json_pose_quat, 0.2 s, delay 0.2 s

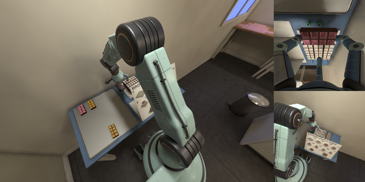R 509 -36 126, 0 -23 -97, 88 -47 11, 94, tips 0 -59 146, 47 28 147, -45 26 147. Base. Camera 32 166 700, 48 -36 -80, -60 -80 0
{"arm": {"position": [0.509, -0.036, 0.126], "rotation": [0.100, 0.855, 0.505, -0.057], "gripper": 0.094, "thumb": [0.000, -0.059, 0.146], "index": [0.047, 0.028, 0.147], "middle": [-0.045, 0.026, 0.147]}, "base": [0.000, 0.000, 0.000]}

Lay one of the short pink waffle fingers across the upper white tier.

{"arm": {"position": [0.513, -0.141, 0.126], "rotation": [0.102, 0.852, 0.509, -0.061], "gripper": 0.077, "thumb": [0.000, -0.056, 0.146], "index": [0.044, 0.025, 0.147], "middle": [-0.043, 0.025, 0.147]}}
